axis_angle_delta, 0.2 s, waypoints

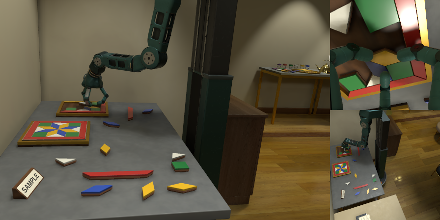R 354 -268 30, 0 -1 -100, -57 82 -1, 42, tips 0 -29 137, 25 15 136, -25 15 136. Base. Camera 420 1167 419, -28 -92 -27, -96 27 7

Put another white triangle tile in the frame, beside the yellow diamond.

position: 0.3 1.1 0.9; rotation: 0.32 0.01 0.95 1.6; gripper: 3.8; thumb: 0.0 0.2 -0.1; index: -0.2 -0.1 -0.1; middle: 0.2 -0.1 -0.1
base: 0.0 0.0 0.0
